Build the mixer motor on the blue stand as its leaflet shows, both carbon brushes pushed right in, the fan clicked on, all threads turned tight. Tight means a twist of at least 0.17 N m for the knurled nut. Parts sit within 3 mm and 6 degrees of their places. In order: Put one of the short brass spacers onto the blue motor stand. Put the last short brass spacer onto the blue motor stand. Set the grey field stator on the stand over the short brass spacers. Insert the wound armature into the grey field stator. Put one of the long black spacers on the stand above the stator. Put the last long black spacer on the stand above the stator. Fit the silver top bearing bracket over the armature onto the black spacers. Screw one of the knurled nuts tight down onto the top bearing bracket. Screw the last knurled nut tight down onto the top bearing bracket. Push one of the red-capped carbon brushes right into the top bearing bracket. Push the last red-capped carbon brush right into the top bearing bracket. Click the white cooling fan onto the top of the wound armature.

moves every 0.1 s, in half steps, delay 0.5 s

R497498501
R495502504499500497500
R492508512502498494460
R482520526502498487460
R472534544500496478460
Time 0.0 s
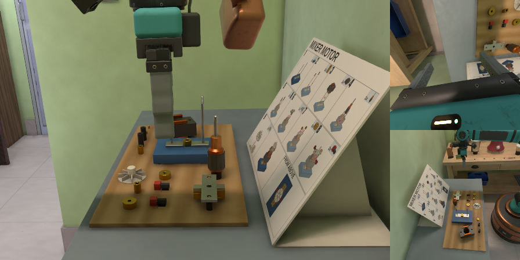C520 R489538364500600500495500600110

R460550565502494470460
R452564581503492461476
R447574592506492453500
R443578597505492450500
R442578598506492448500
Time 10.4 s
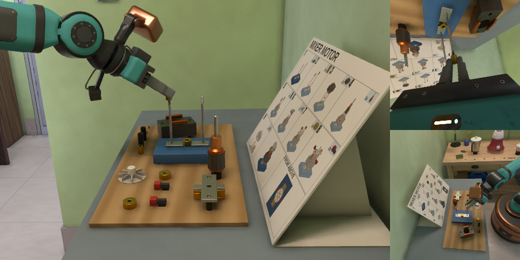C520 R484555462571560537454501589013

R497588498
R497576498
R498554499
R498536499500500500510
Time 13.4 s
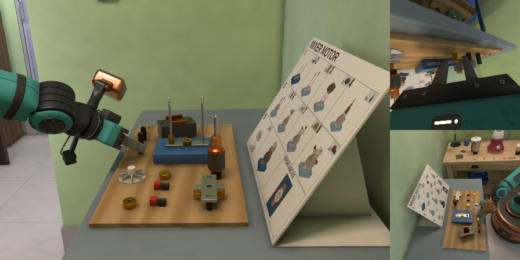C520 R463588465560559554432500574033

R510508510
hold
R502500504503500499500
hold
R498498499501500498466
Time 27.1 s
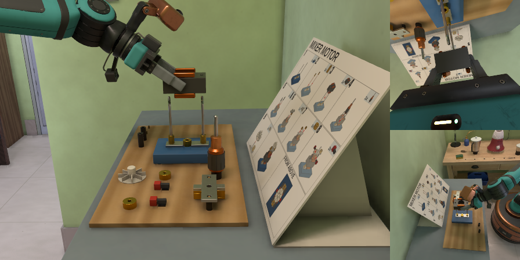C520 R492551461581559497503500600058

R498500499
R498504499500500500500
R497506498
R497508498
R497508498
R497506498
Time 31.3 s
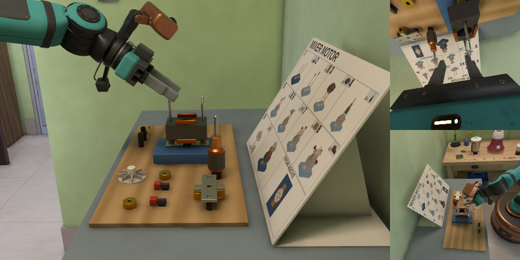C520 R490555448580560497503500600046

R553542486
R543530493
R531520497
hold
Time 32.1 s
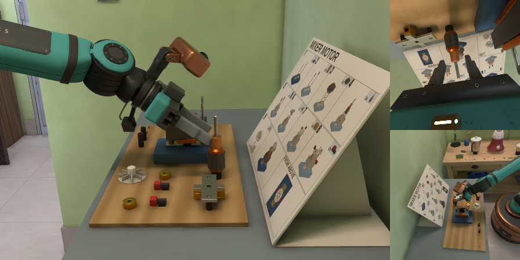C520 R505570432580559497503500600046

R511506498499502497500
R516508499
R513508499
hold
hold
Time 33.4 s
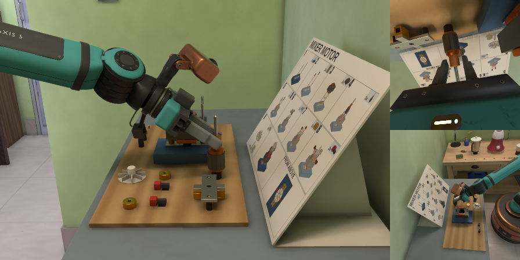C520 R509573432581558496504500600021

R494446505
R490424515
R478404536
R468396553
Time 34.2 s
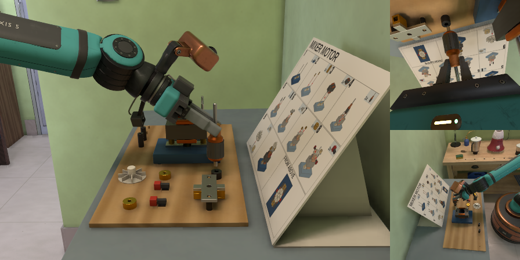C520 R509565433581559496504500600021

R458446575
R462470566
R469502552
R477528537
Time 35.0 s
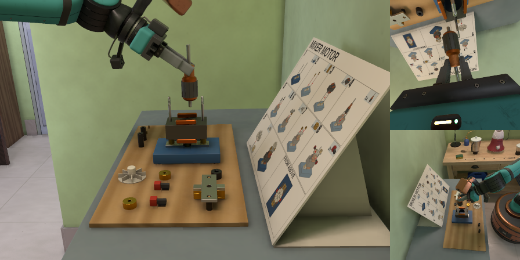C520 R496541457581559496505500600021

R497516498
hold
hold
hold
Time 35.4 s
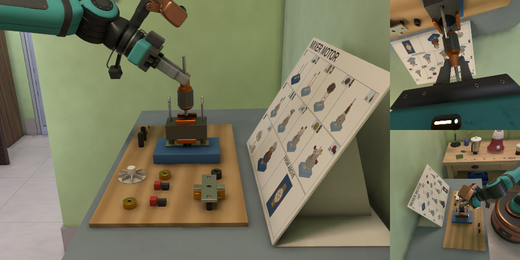C520 R494550461581558496504500600021

hold
R498500499
R498504499
R498508499
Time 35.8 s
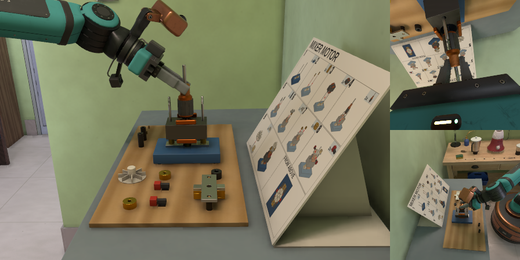C520 R494553461581559496504500600021

R498508496501498498500
R498508496
R498508496
R498510496
R497512498
R497512498
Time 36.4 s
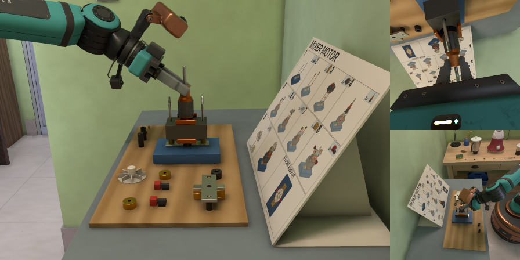C520 R494554461581559496504500600021

R497510498
R498510499
R498510499
R498510499
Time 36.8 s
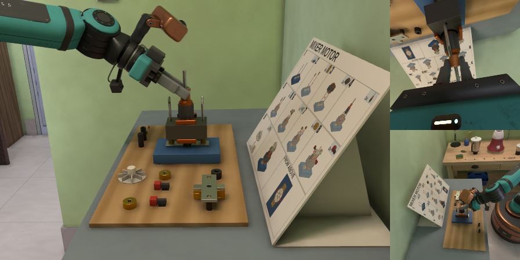C520 R494557461581558497504500600021

R497510498
R497510498
R498512496
R498512496
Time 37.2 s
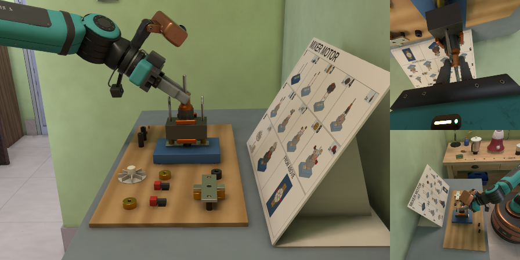C520 R494559461581558497503500600021

R498512496
R498510499
R498510499
R498510499
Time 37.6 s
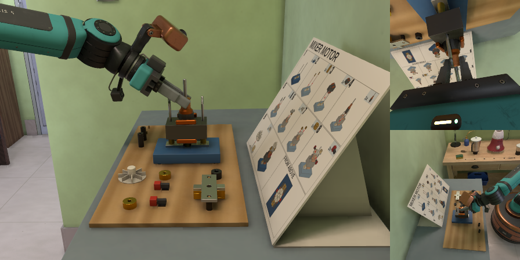C520 R494561461581558497503500600021

R497510498
hold
hold
hold
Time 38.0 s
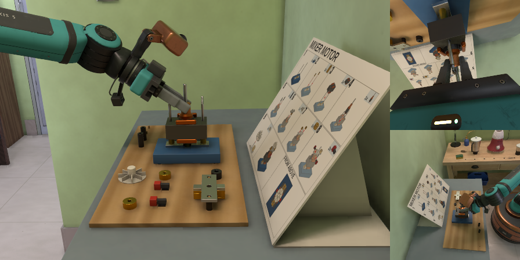C520 R494564461581558497504500600021

hold
R498500499502500501510
hold
hold
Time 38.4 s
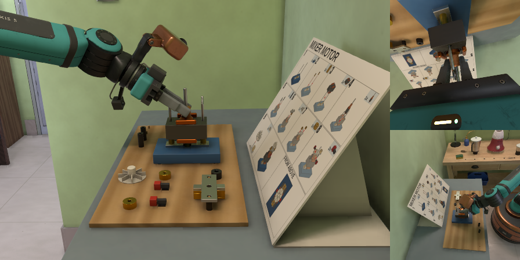C520 R494566461582558497504500600021

hold
hold
hold
R486492500
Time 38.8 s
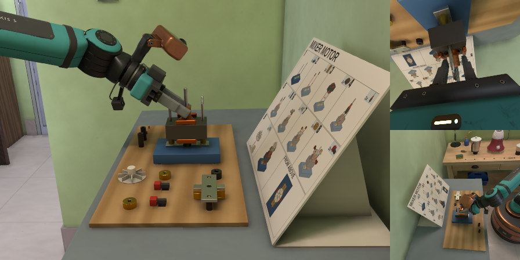C520 R494566461581558498503499600031

R470488501
R441488505500498500500
R417492508500492500503
R406504513500478500500
R408514514499464502500
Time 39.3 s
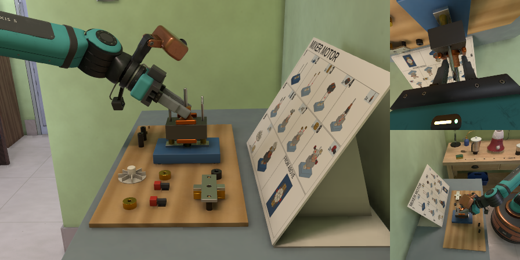C520 R494566461581558498503499600031

R413524518499454502500
R415528517499450502500
R416532520500448500500
R419536522502448501500
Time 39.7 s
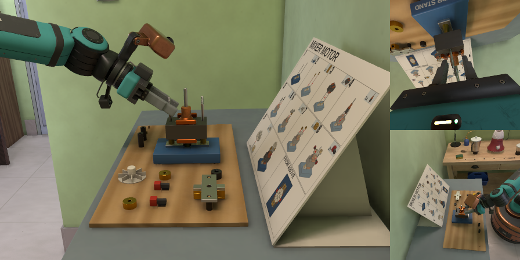C520 R483565463581558501500499600034

R425538524502450501500
R434540525502454501500
R453540526500462500500
R476540527500470500500
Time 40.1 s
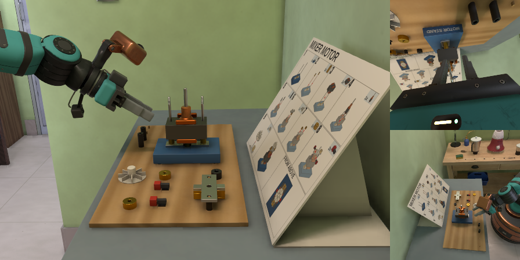C520 R470569466579559518477501597034

R506540531
R526542533
R531534529502496501500
R525524520
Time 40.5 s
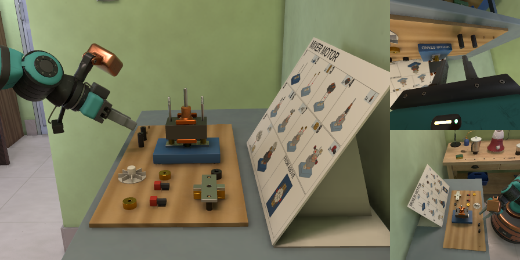C520 R458577470570559541449500586034

R513510509
R505504503500500500500
hold
R498498499
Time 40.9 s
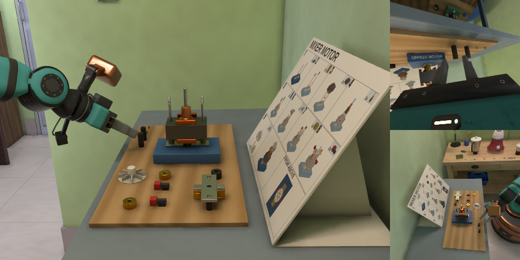C520 R460584475566559546443501582034

hold
hold
R503502502
R508506506
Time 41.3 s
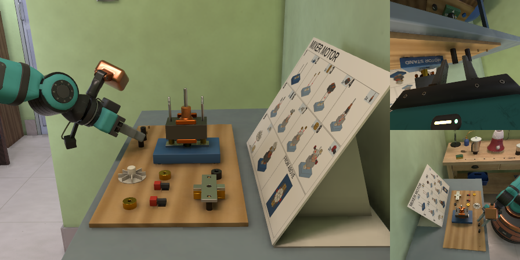C520 R462585477566559547442500582034

R512508508
R510506507
hold
R502500501
hold
R498498499501500498466
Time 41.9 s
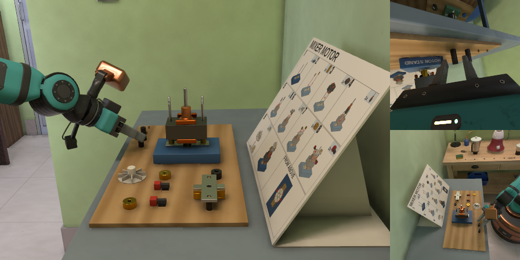C520 R463586477566559546442500582034

hold
hold
hold
R498496499
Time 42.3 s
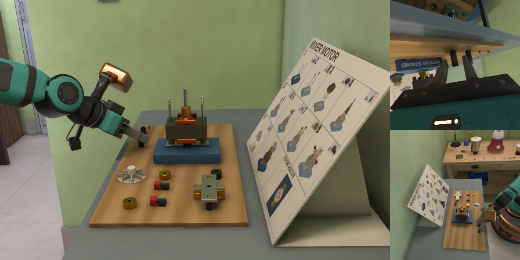C520 R464587478566559546442500582034

R498484499
R499470497
R506440492
R516414484
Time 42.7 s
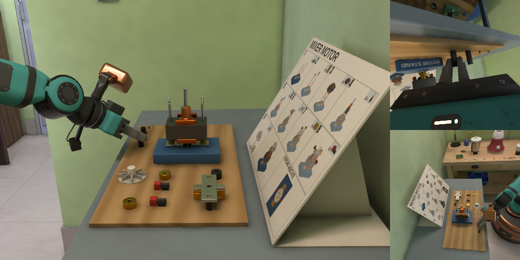C520 R464587478566559547442500582013

R533392474
R545382463
R556382454
R560384449
R558396450
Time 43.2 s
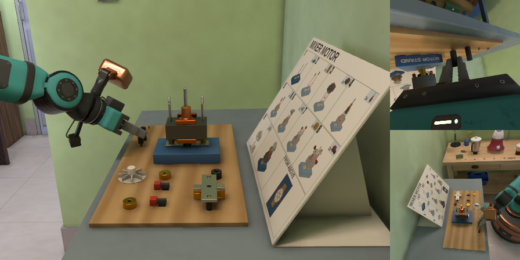C520 R465582478566559547442500582013

R555412455
R549434461
R540456467
R526480477
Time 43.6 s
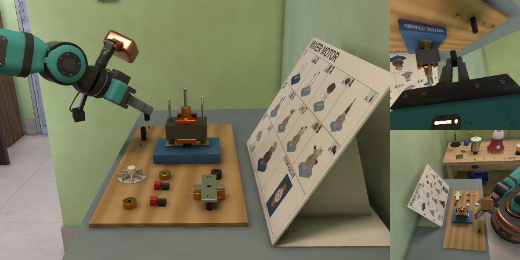C520 R471566473566559547442500582013

R515498486
hold
R501506496
hold
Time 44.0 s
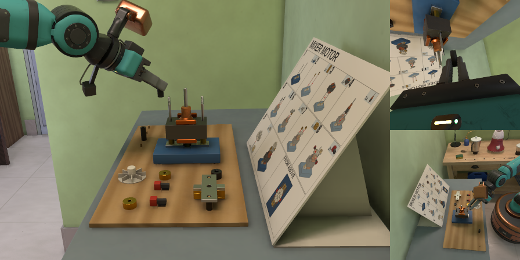C520 R481550465566559547442500582013

hold
hold
hold
R498500499
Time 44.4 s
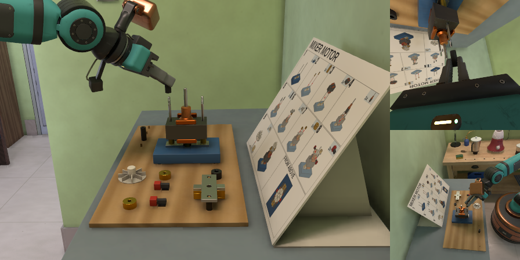C520 R484549462566559547442500582013

R500504500499500502500
R500510500
R498512499
R498512499
R497508498
R498504499
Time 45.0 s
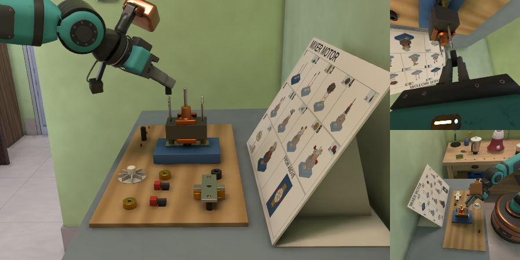C520 R484550462566559547442500582013

R498502499
hold
hold
hold
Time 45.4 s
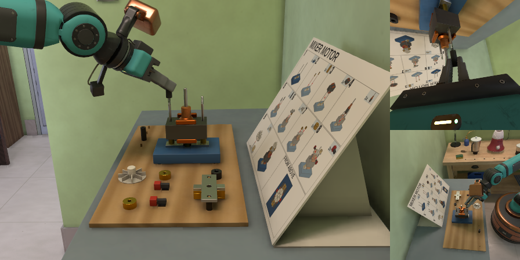C520 R484552462566559546442500582013

R498504499
R498514499
R498534499
R498548499501500498500
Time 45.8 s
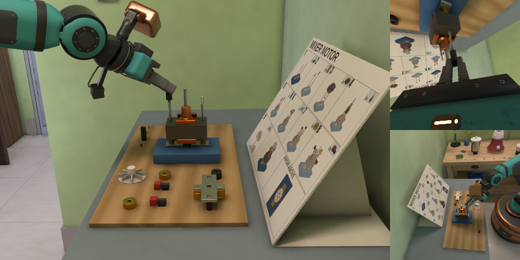C520 R485553462566559546442500582013

R497554498
R498548499
R498538499
R498524499500500500510
R498512499
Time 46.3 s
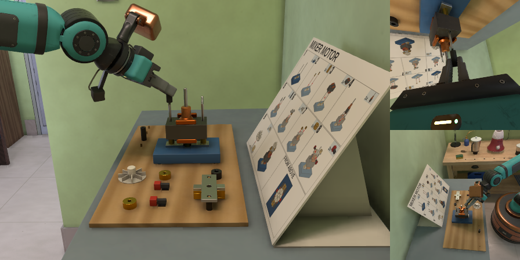C520 R485555462566559546442500582013

hold
hold
hold
hold
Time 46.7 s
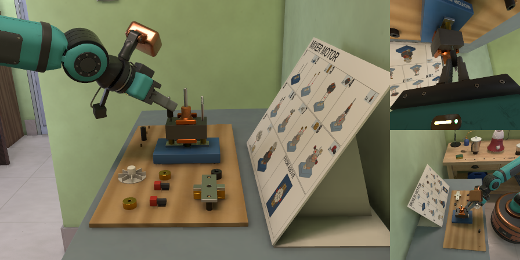C520 R485564462566559547442500582013

R487490494
R476482489
R459478489500498500500
R446482494500496500511
R435502516502494501500
R425522538502492501500
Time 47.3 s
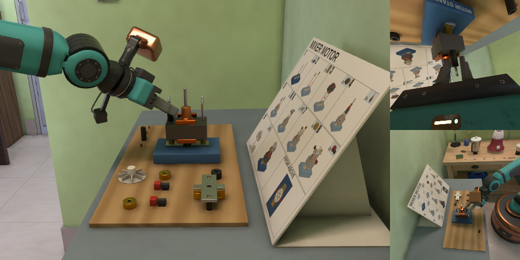C520 R485566462566559547442500582023

R416544561500490500500
R407554575500488500500
R409554573500488500500
R419550568502488501500
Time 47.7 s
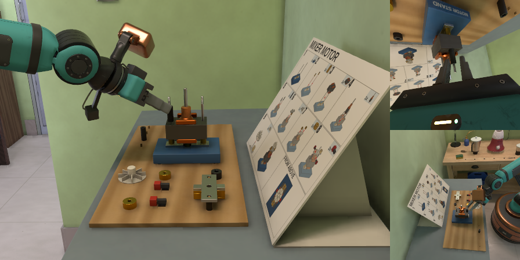C520 R478563461566559547441500581034

R450548563500490500500
R478550560500490500500
R510550556
R529548549
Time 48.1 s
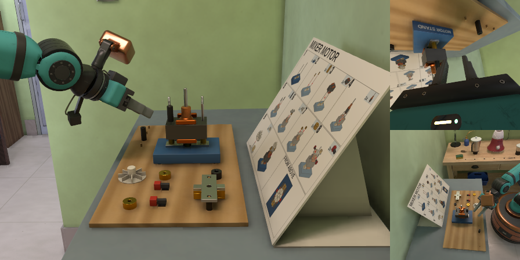C520 R465570471563559551437500578034

R532536539
R523524526
R511510512
hold
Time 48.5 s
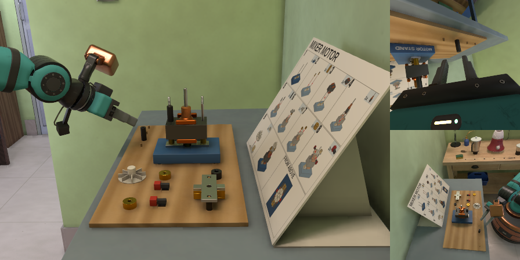C520 R457577480561559554433500575034

R500498500
hold
hold
R503502502
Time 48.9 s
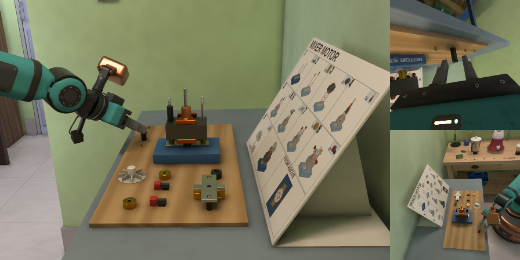C520 R462585488559559555432500573034

R505506506
R509508508
R507506507
R505502503500500500500
hold
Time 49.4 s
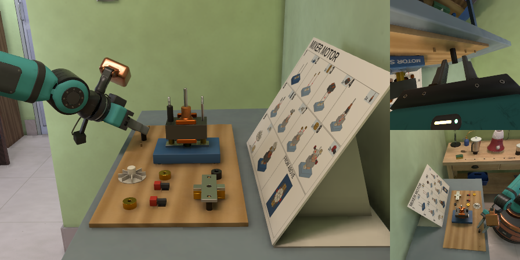C520 R463585488559559555432500573034

hold
R497498498500500500466
hold
hold
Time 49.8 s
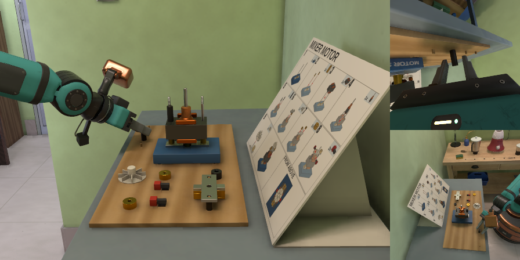C520 R464587489559559555432500573034

R498496499
R498494499
R498484499
R499468497
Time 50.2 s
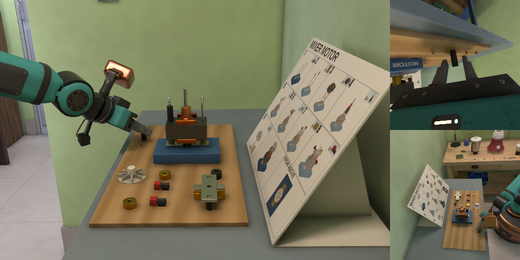C520 R465587490559559555432500573017

R510444490500494500500
R524422480500488500500
R543406466500480500500
R558398458502474501500
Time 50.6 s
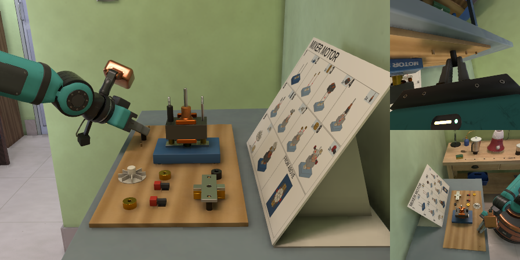C520 R465587490559559555432500573013

R568396450502470501500
R576398446503468499500
R580400441501466498500
R582404437501466498500
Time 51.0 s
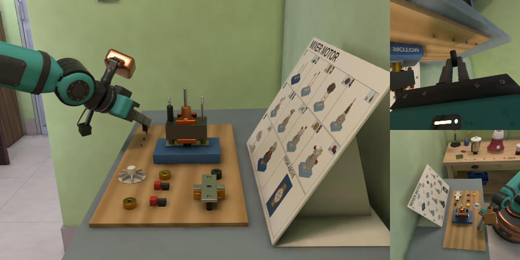C520 R468577487556559558428500570013

R585412437501468498500
R583420436501470498500
R578438440500472500500
R570456444500476500500
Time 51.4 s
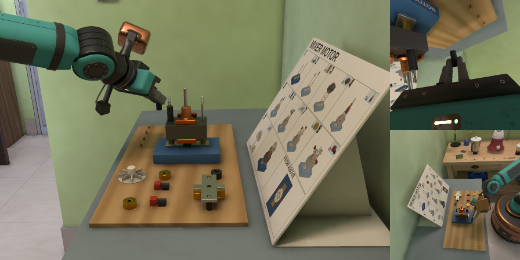C520 R480560479545559567417499556013

R557488456500480500500
R540512470500484500500
R522526481
R510526490500494500500
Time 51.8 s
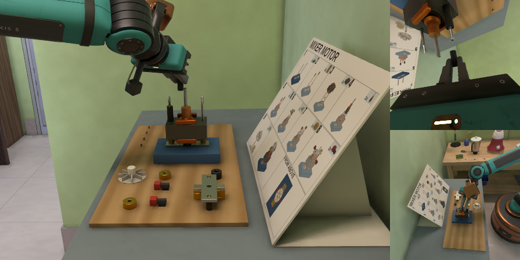C520 R492548470534559574409500542013

R501518496
hold
R498502499
hold
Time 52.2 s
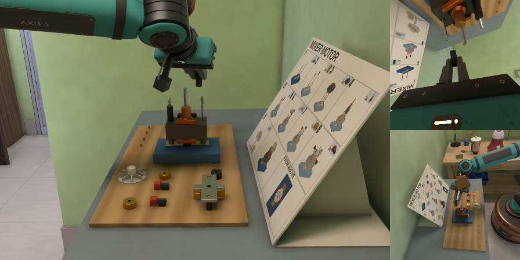C520 R501547463525559577405499531013

hold
R498498499
R498502499
R498506499499500497500
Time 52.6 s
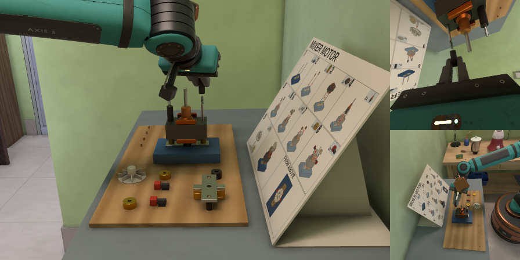C520 R502550462524559577405499530013

R498508499
R498510499
R498510499
R498510499
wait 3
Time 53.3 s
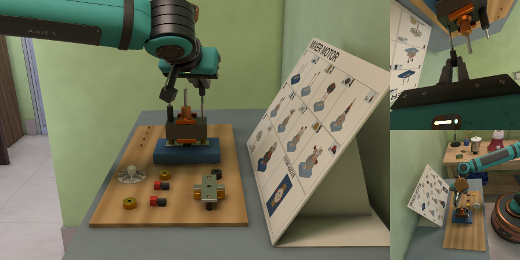C520 R502551462524559577405500530013

R498504499
R498514499
R498534499
R497548498502498501500
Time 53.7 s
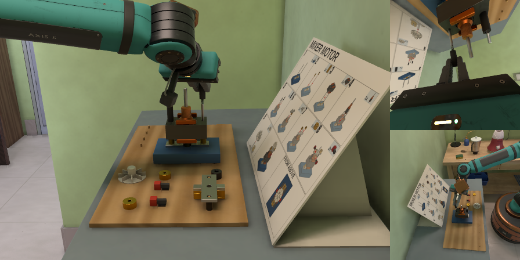C520 R502553462524559577405501530013

R497554498
R497550498
R498536499499500502500
R498524499499500502510
